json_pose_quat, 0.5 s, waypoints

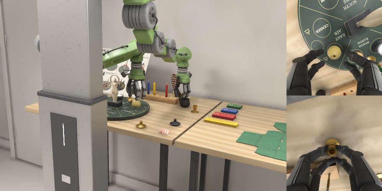R 663 -149 25, 0 0 -100, -18 -98 0, 10, tips 19 -18 147, 18 8 146, -18 6 146, -18 -4 146. L 373 -12 83, 0 0 -100, 50 87 0, 53, tips 18 35 146, 18 -35 147, -18 -34 147, -18 35 147. Base. Camera -1116 -900 563, 84 48 -27, 50 -87 1
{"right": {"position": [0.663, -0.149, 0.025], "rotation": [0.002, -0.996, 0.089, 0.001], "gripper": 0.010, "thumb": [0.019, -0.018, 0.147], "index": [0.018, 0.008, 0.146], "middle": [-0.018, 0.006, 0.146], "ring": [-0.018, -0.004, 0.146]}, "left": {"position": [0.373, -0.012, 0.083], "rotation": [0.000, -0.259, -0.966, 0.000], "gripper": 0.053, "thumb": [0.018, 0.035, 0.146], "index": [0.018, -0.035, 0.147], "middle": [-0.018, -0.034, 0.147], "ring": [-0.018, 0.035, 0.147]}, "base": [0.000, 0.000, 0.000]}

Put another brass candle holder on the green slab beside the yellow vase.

{"right": {"position": [0.663, -0.150, 0.076], "rotation": [0.002, -0.996, 0.089, 0.000], "gripper": 0.000, "thumb": [0.019, 0.000, 0.139], "index": [0.018, -0.017, 0.132], "middle": [-0.018, -0.017, 0.132], "ring": [-0.018, 0.019, 0.132]}, "left": {"position": [0.373, -0.013, 0.133], "middle": [-0.018, -0.035, 0.147]}}
